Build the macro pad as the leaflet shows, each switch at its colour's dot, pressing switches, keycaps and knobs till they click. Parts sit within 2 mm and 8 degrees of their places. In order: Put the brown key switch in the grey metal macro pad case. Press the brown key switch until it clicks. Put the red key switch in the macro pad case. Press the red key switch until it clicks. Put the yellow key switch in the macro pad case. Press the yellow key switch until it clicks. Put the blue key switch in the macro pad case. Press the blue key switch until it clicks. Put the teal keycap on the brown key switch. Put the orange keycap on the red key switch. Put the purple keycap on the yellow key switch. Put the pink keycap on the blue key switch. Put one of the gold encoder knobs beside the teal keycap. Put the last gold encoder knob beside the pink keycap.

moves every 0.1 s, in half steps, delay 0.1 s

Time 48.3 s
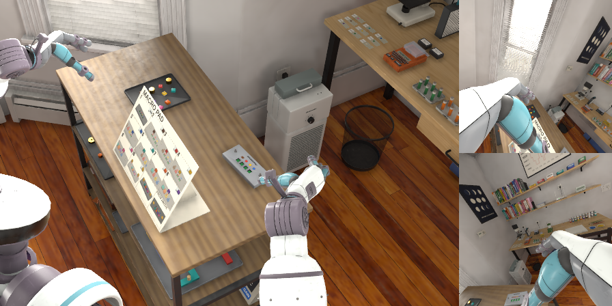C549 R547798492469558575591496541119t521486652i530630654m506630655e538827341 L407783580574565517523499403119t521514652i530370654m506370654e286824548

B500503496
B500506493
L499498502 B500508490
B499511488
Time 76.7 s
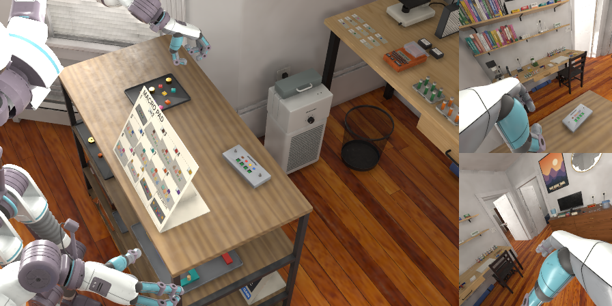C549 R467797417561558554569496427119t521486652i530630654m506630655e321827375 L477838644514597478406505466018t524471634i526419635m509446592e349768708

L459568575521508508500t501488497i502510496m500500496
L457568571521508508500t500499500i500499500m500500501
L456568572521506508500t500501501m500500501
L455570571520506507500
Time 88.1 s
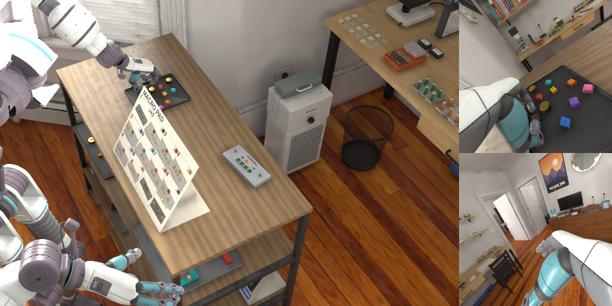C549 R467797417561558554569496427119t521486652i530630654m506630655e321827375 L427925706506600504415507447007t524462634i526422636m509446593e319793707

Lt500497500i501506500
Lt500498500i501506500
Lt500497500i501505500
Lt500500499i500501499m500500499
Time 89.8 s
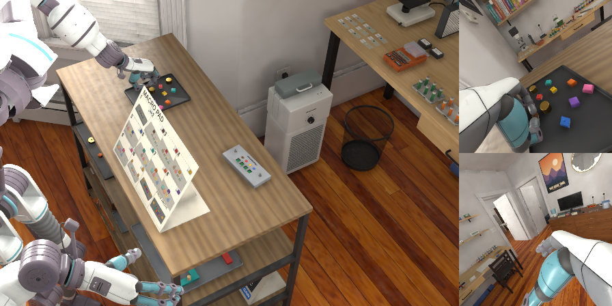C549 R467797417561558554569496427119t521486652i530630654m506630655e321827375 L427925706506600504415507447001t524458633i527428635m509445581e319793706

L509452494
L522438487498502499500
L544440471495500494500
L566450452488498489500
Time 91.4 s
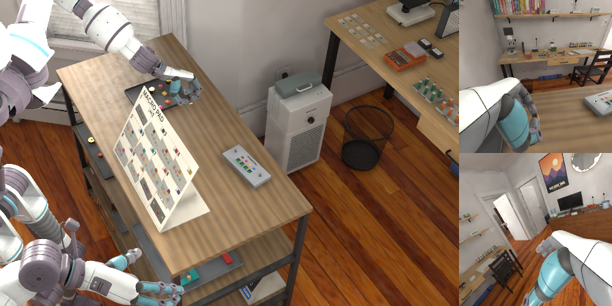C549 R467797417561558554569496427119t521486652i530630654m506630655e321827375 L476904659527588460419498441001t524458633i527428635m509445581e349803712

L573496412498498513500e628506493
L572496409505498514500e636504484
L574496408516498515500e656500471
L572496407527496518500
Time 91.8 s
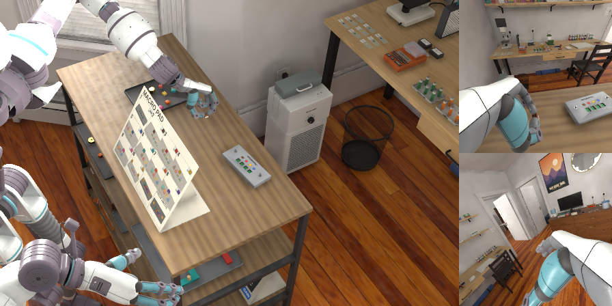C549 R467797417561558554569496427119t521486652i530630654m506630655e321827375 L491903640519589459421490440001t524458633i527428635m509445581e376804711

L566500407534496515500
L563502412538496513500
L561508415537496510500
L561512415536496509500
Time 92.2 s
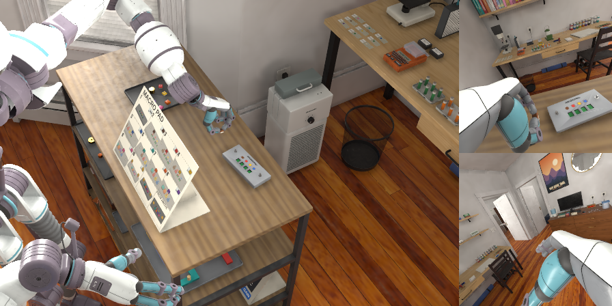C549 R467797417561558554569496427119t521486652i530630654m506630655e321827375 L503903624511597477423493437001t524458633i527428635m509445581e412804699

L557528420531496505500
L551544431525498504500
L533550455516500502500
L516546479
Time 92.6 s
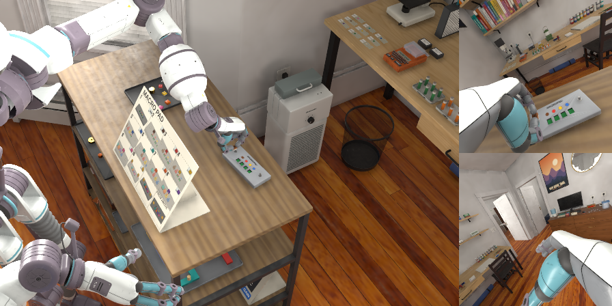C549 R467797417561558554569496427119t521486652i530630654m506630655e321827375 L517909607505600502425505434001t524458633i527428635m509445581e440806679

L504532498
L498520503
hold
hold
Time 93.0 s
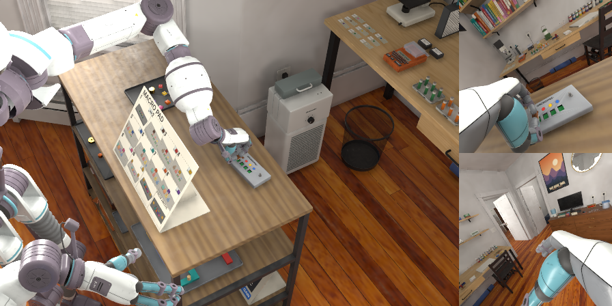C549 R467797417561558554569496427119t521486652i530630654m506630655e321827375 L519916605505600505425507434001t524458633i527428635m509445581e445810673

hold
hold
hold
L500500500
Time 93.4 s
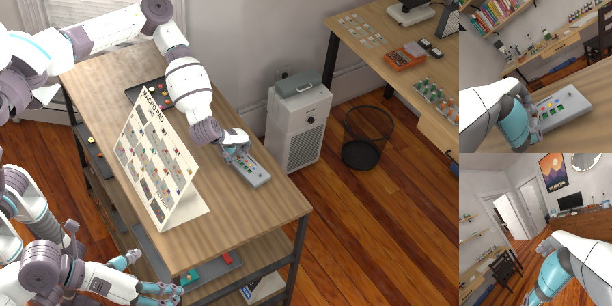C549 R467797417561558554569496427119t521486652i530630654m506630655e321827375 L519916604505600505425507435001t524458633i527428635m509445581e445810673

hold
hold
L503502502500498500500
L504504505500496500500
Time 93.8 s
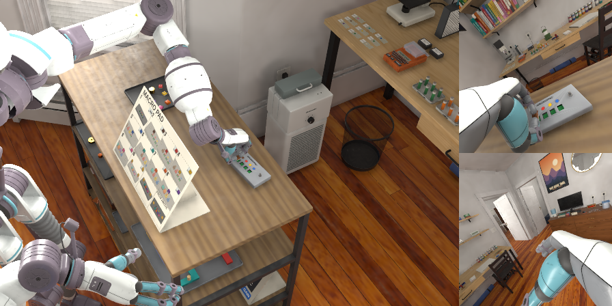C549 R467797417561558554569496427119t521486652i530630654m506630655e321827375 L519916604505600505425507435001t524458633i527428635m509445581e445810673

L504504505500494500500
L502506504
L500510503500498500500
L500516503e505500494
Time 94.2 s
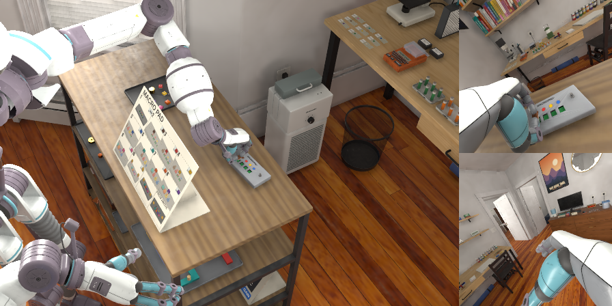C549 R467797417561558554569496427119t521486652i530630654m506630655e321827375 L519917605505600505427507432001t524458633i527428635m509445581e445811673

L500514503
L502508504t501497499
L500510503
L500510500
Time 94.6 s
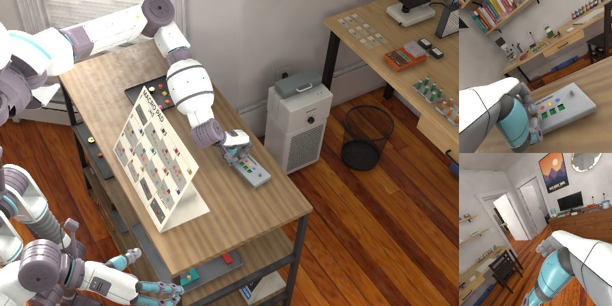C549 R467797417561558554569496427119t521486652i530630654m506630655e321827375 L519919606505600505427507432001t524458633i527428635m509445581e446811672

hold
hold
hold
hold
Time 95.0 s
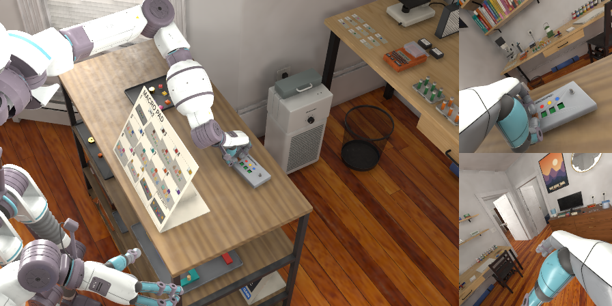C549 R467797417561558554569496427119t521486652i530630654m506630655e321827375 L519921606505600505427507432001t524458633i527429635m509445581e446811672

hold
Lt501498499i500502499
Lt500501500i500501500
Li500499500
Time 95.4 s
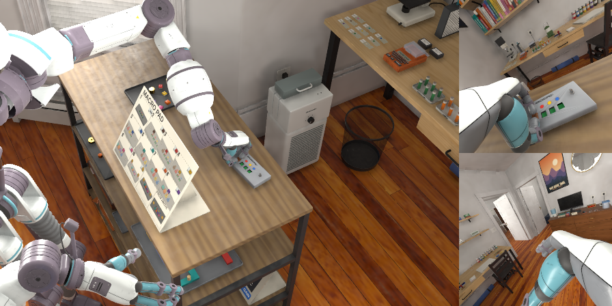C549 R467797417561558554569496427119t521486652i530630654m506630655e321827375 L519921606505600505427507432001t524458633i527428635m509445581e446811672

Lt500501500
Lt500501500i500498500
Lt500502501i500498500
Lt500506501i499494500m500500501
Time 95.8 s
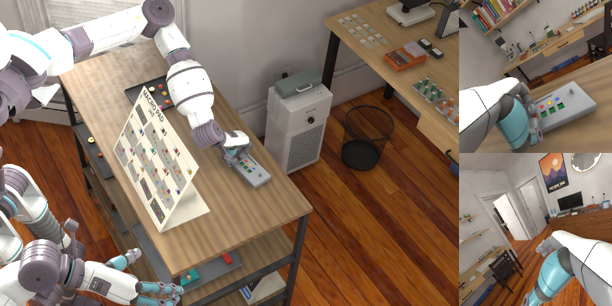C549 R467797417561558554569496427119t521486652i530630654m506630655e321827375 L519921606505600505427507432003t524459632i527427635m509445581e446811672

Lt500507501i499493500m500501506
Lt500507501i499496500m500501509
Lt500506501m500501508
Lm500500505
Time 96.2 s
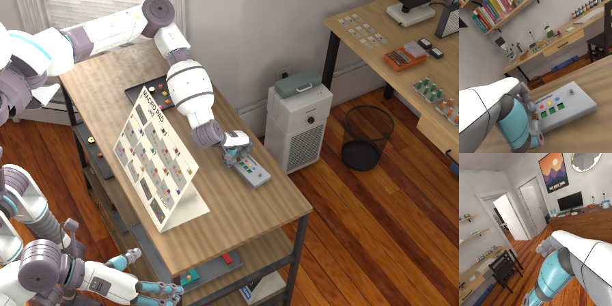C549 R467797417561558554569496427119t521486652i530630654m506630655e321827375 L519921606505600505427507432011t524464632i526421635m509446588e446811672

Lm500500503
L500494500t500502502
L500484500
L502478501t500499501m500500501
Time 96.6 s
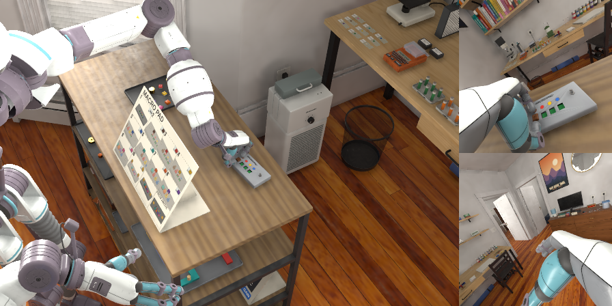C549 R467797417561558554569496427119t521486652i530630654m506630655e321827375 L519920606505600505427507432014t524467634i526421635m509446592e446811672

L505480504t500496499
L508488509t500496499
L515496514
L515500514
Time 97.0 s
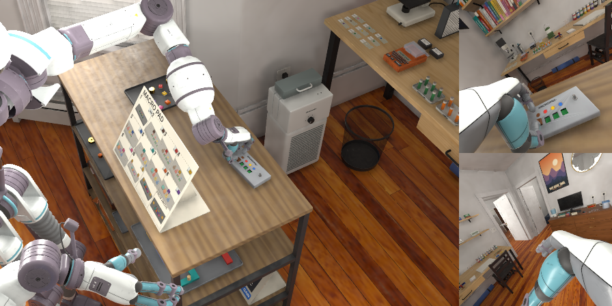C549 R467797417561558554569496427119t521486652i530630654m506630655e321827375 L521916607505600505427507432010t524464633i526421635m509446593e445810673

L513502510
L508506506
L503510502
L499514502
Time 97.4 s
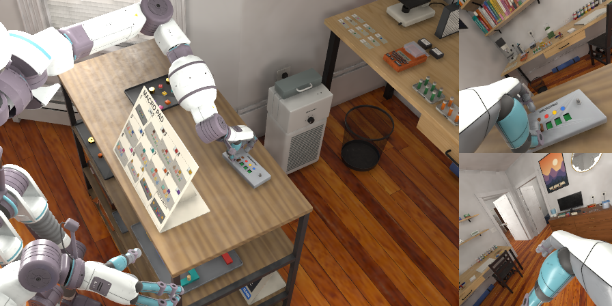C549 R467797417561558554569496427119t521486652i530630654m506630655e321827375 L523917609505600505427507432010t524463633i526421635m509446593e445810673

L500518500
L500522500e508502493
L500526503
L502526504t501501502
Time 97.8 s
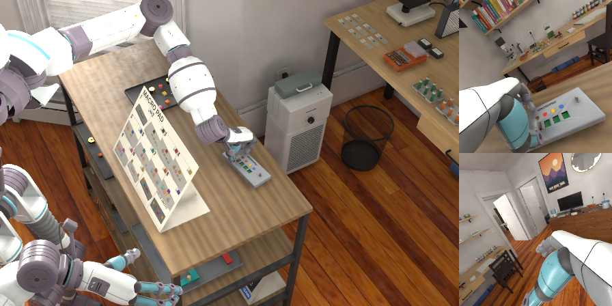C549 R466797417561558554569496427119t521486652i530630654m506630655e321827375 L523919609505600504427507432008t523462631i526421635m509446593e445811673

Lt501502504
Lt502502505
Lt502503506
Lt502503506
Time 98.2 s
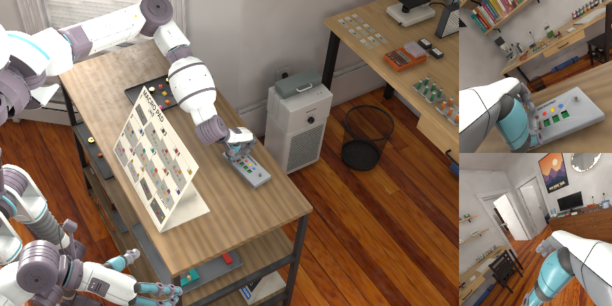C549 R466797417561558554569496427119t521486652i530630654m506630655e321827375 L523919609505600504427506432008t523461630i526421635m509446593e446811673

L504516505t502508507i499496500
L504506505t502509507
L501484506t502509507
L498458503t502509505
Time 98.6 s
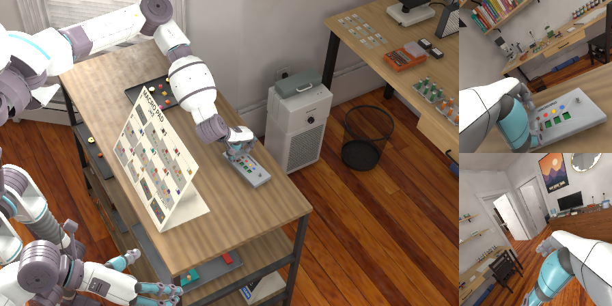C549 R467798417561558554569496427119t521486652i530630654m506630655e321827375 L523918609505600504427506432012t524464633i526417635m509446593e445810673

L487438518500496497500t501505502e473474530
L469434539494494495500t499498497e448470553
L449452565486490495500t498496496e418478576
L440472580476488492500e393488587
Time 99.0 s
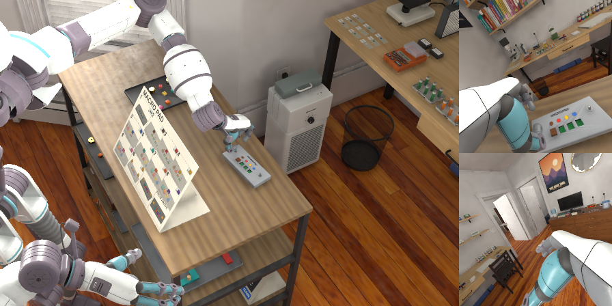C549 R467797417561558554569496427119t521486652i530630654m506630655e321827375 L520907613506600502429506430019t526470637i526417635m509446593e439806680

L441484586470486487500t499498499
L442496584468486486500
L443502577468486486500
L444498575469484485500
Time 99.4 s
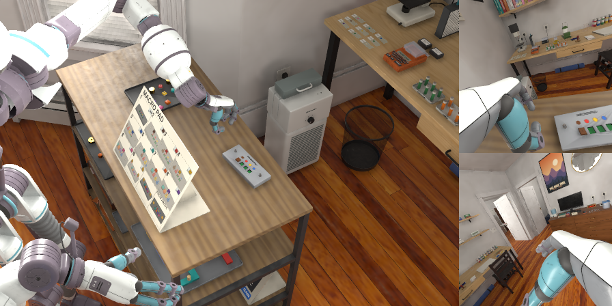C549 R467797417561558554569496428119t521486652i530630654m506630655e321827375 L507903631517597481437496423015t524467634i525417635m509446593e414804698

L439502579472482484500
L434504585474480485500
L429506589480476490500
L429504589489474494500e392494522
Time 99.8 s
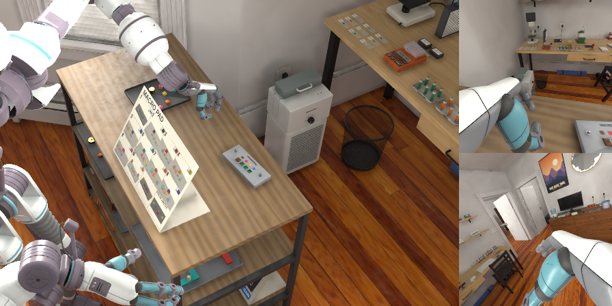C549 R467797417561558554569496427119t521486652i530630654m506630655e321827375 L494903647531589466447486416015t524467634i525417635m509446593e387803709

L430506587496474499500e405496514
L429504585499476502500e408494509
L428506583501476506500e416492505
L429506582504474508500
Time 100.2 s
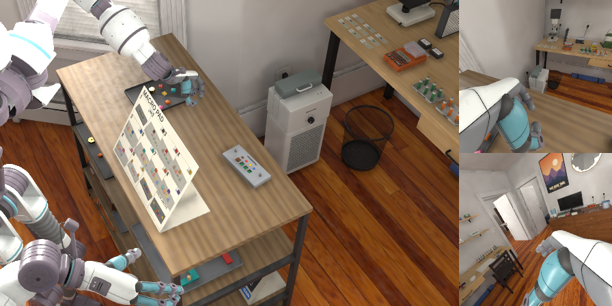C549 R467797417561558554569496427119t521486652i530630654m506630655e321827375 L479904666537588469464484408015t524467634i525417635m509446593e365801712

L431506579506474515500
L432506574510478523500
L436508569513480530500e480486500
L439510565513482532500
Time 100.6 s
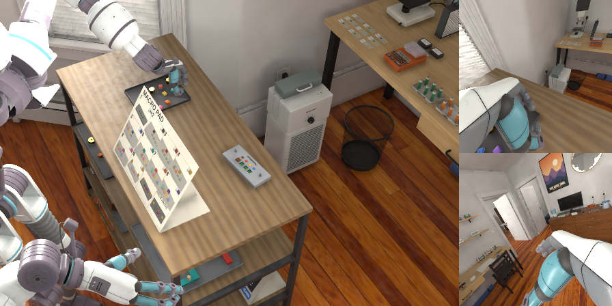C549 R467797417561558554569496427119t521486652i530630654m506630655e321827375 L464905683531593480482485403015t524467634i525417635m509446593e352798713

L439512562512482534500
L433518563511484536500
L434528558509486532500e504490501
L436540552505486526500e507498500
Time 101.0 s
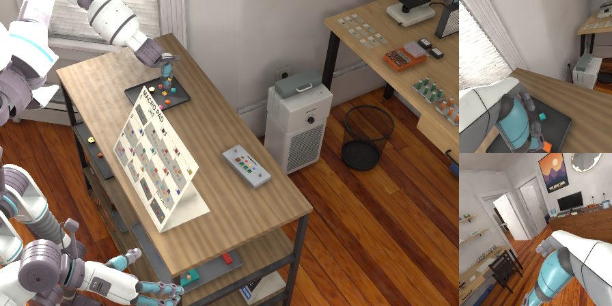C549 R467797417561558554569496427119t521486652i530630654m506630655e321827375 L450908697511599490497491400015t524467634i526417635m509446593e351795712

L449546535504490518500e512500501
L470546520503494510500
L488538506
L497524500
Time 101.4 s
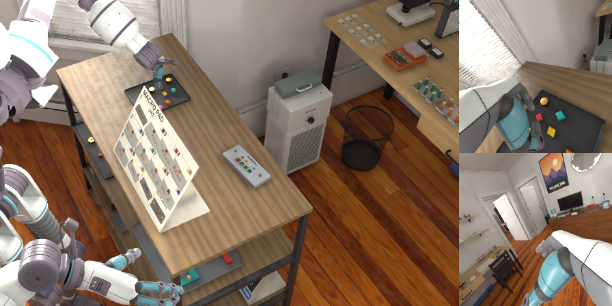C549 R467797417561558554569496427119t521486652i530630654m506630655e321827375 L440918703501600493505493400015t524467634i525417635m509446593e353795713

L501510498
hold
hold
hold
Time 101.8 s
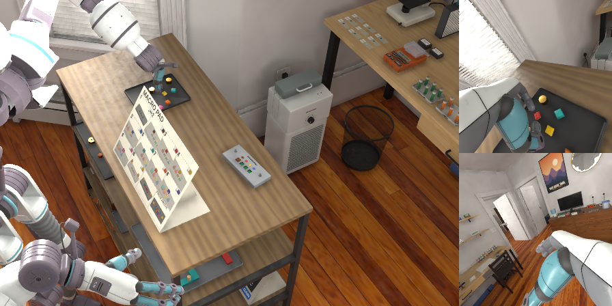C549 R467797417561558554569496427119t521486652i530630654m506630655e321827375 L440920703501600493505493400015t524467634i525417635m509446593e355795713

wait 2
L498502509500502500500t500497500i500503500
L497504518500504500500t500499499i500502499
L498514519t501497499i501503499m500500497
L499524514500502500500t500499500i500503500m500499500
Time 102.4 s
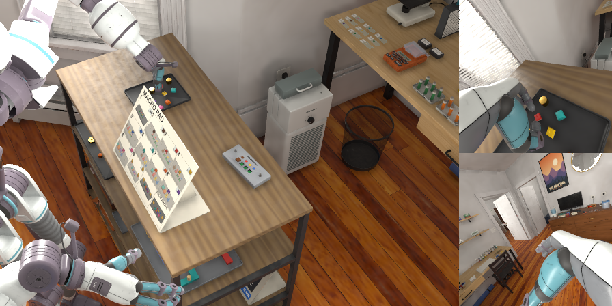C549 R467797417561558554569496427119t521486652i530630654m506630655e321827375 L440920704500600493504493400013t524465634i526418635m509446593e354795713

L500524507t500497500i500504500m500500501
L499516502t500497500i500504500
L501508498t500497500i501505500
Lt500497500
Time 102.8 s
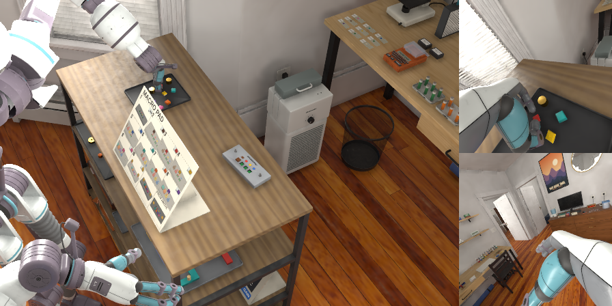C549 R467797417561558554569496427119t521486652i530630654m506630655e321827375 L440924707500600493502493400008t524462633i526423635m509446593e356795713

Lt500497500i501504501
Lt500497500i500504501
Lt500496500i500505500
Lt500500499i500501499
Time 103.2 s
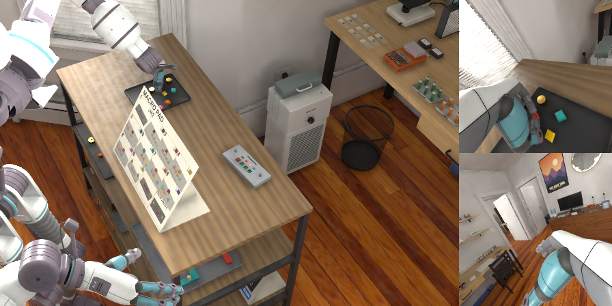C549 R467797417561558554569496427119t521486652i530630654m506630655e321827375 L440925707500600493502493400002t524459633i527428636m509446593e357795713

Lt500498498i500502498m500500498
Lt501497498i501503498m500501496
Lt501496499
Lm500500496
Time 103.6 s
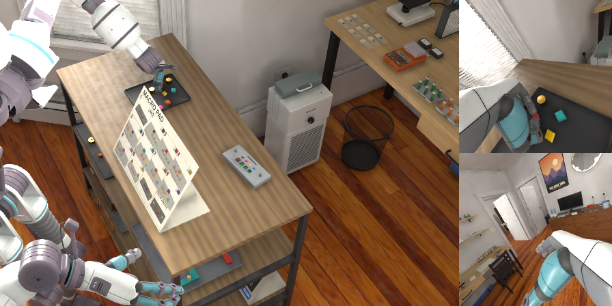C549 R467797417561558554569496427119t521486652i530630654m506630655e321827375 L440925707500600493502493400001t524459633i527429635m509446591e357795713

L500498500i500504499m500500496
L500488500m500500496
L500474500m500500496e478500499
L508452496e471498498
